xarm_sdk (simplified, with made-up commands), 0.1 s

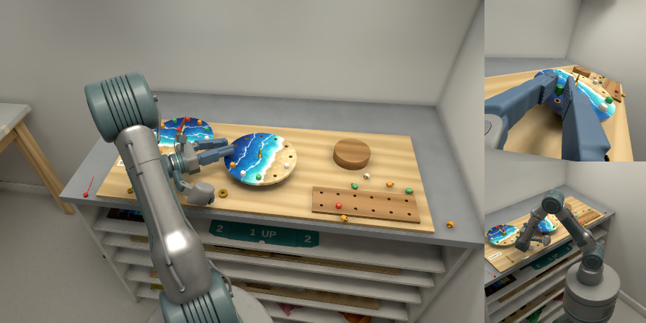R 513 58 101, 57 -82 -4, -82 -57 0, 14. Base. Camera -201 -171 789, 68 19 -71, 21 -98 -5
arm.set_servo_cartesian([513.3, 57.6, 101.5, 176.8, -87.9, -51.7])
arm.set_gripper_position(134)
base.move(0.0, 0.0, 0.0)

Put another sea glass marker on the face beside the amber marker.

arm.set_servo_cartesian([512.0, 58.1, 97.3, 176.1, -87.9, -51.0])
arm.set_gripper_position(98)
